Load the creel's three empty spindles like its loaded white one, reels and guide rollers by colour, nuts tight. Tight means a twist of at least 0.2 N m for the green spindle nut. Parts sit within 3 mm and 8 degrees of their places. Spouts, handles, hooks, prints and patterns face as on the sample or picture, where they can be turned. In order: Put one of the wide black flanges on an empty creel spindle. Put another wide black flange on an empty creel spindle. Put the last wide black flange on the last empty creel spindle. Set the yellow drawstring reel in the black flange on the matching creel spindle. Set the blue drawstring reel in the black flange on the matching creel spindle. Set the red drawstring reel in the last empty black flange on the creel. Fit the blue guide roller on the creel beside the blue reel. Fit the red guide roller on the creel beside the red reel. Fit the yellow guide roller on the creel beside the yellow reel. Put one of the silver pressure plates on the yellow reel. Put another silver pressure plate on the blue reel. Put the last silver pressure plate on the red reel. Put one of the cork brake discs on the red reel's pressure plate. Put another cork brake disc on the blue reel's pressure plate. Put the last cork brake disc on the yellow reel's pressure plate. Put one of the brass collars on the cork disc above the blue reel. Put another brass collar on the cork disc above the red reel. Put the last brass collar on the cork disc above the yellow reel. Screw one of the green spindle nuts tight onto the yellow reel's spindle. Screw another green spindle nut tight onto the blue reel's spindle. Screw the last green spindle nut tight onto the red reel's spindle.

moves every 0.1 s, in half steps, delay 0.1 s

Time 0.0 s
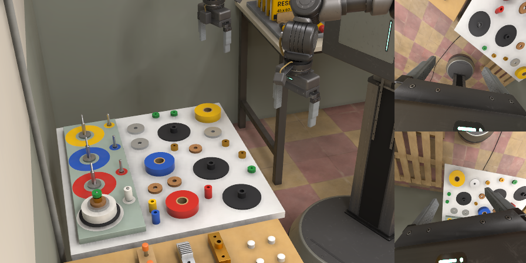C532 R511690676500600500562500422110e526611736 L560692571500600500438500578110e623615578

hold
R500496500 L500496500
R500488500e500488500 L500488500e500488500
R500478500e500476500 L502478501e501476498
R502466501e500466500 L502466501e501466498
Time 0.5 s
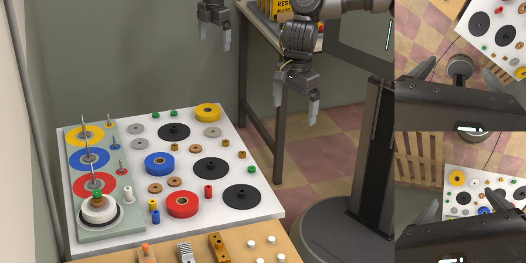C532 R511688676500600500562500422110e526610736 L560691570500600500438500578110e623614578

R502456501e500460500 L502458501e500460500
R502448501e502454501 L500448500e500454504
R500448500e504454500 L500448500e500454504
R500456500e501458498 L500456500e499458502
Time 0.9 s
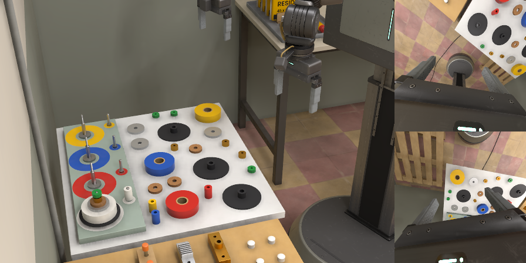C532 R511677676500600500562500422110e526598736 L560679571500600500438500578110e623603578

R500462500e498460499 L500462500e500460500
R500462500e500460500 L500460500e500460500
R500460500e500460500 L500460500e500460500
R500458500e500460500 L500460500e500460500
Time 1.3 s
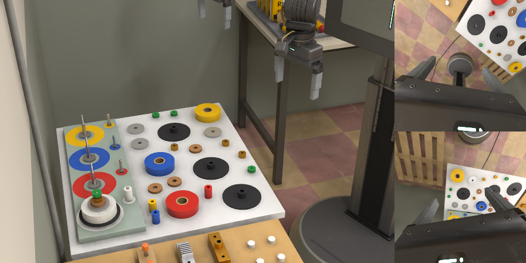C532 R511668676500600500562500422110e526590736 L560671571500600500438500578110e623594578

R500458500e500458500 L500458500e500458500
R500458500e500458500 L500456500e500458500
R501460498e500460500 L500460500e501460498
R501460498e500460500 L500462500e501460498
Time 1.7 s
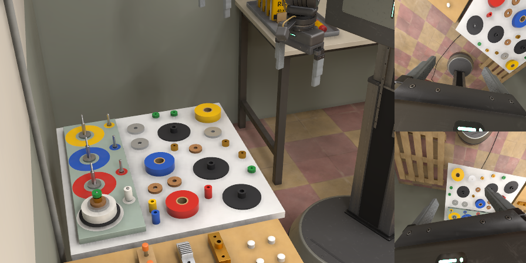C532 R511660676500600500562500422110e526583736 L560662571500600500438500578110e623587578

R502460501e500460500 L501460498e501460498
R502458501e500458500 L503458499e500458500
R500458500e500458500 L502458501e500458500
R500458500e500458500 L500458500e500458500
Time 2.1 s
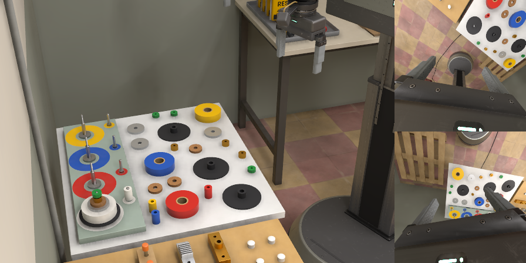C532 R511650676500600500562500422110e526572736 L560653570500600500438500578110e623576578

R500458500e500458500 L500458500e500458500
R500462500e498460499 L500462500e500460500
R500468500e496464500 L500468500e500464496
R502478501e496474500 L500478500e498474495
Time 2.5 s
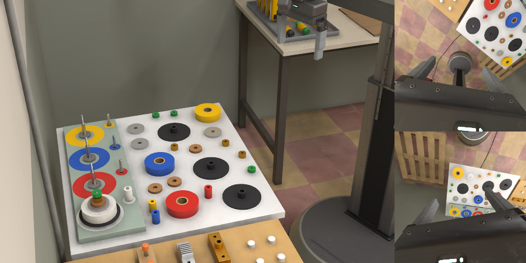C532 R511642676500600500562500422110e526563736 L560644570500600500438500578110e623567578

R500490500e497486501 Le499486497
R500498500
hold
hold
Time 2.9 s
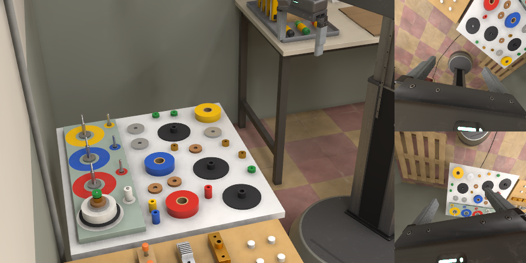C532 R511641676500600500562500422110e526561736 L560643570500600500438500578110e623566578

hold
hold
L502498501 B503500507
B508500521
L500500496 B514500539
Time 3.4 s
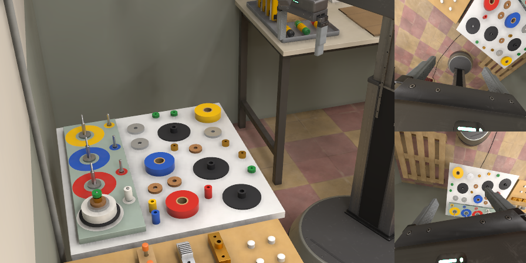C532 R511641674500600499563500423110e523561732 L561643569500600500437500578110e625565576

R499502488 B519501553
B523501563
R502500487 L504504488 B524501566
B524502565
